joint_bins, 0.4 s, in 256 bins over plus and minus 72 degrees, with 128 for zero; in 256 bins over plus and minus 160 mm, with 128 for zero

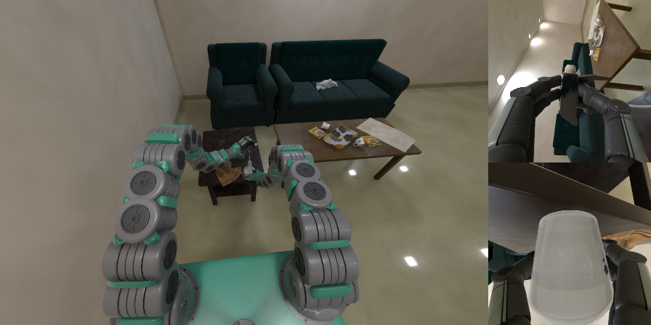R joints 2 31 1 21 -30 -18 -88, 786 -121 35, 75 37 -56, -44 90 0, 58, tips 0 -39 145, 12 38 146, -12 33 146. L joints -5 23 -1 25 -53 -27 14, 753 -131 367, 51 -86 -2, -8 -2 -100, 19, tips 0 18 145, 12 -17 146, -12 -18 146. Camera 27 -8 1038, 65 -7 -76, -11 -99 0

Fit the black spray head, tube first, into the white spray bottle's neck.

128 128 128 128 128 128 128 86 128 128 128 128 128 128 128 128 128 128 131 128 127 129 127 125 9 128 128 128 128 128 128 128 128 128
